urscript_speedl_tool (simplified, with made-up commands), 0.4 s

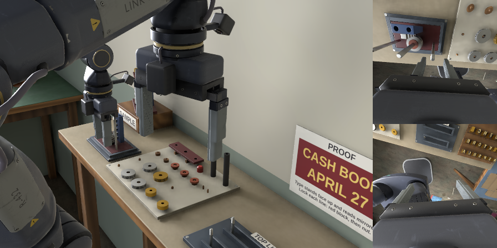R -10 268 555, 0 100 0, 78 0 -62, 110. L -217 513 1063, 1 100 0, 54 0 -84, 45. Camera 567, 0 41 91, 100 0 0

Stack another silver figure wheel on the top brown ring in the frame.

right: speedl(in_tool([0.000, 0.000, 0.000, 0.00, 0.00, 0.00]), a=5)
right: rq_move(0)
left: speedl(in_tool([0.013, 0.205, 0.027, 0.01, -0.01, 0.00]), a=5)
left: rq_move(152)
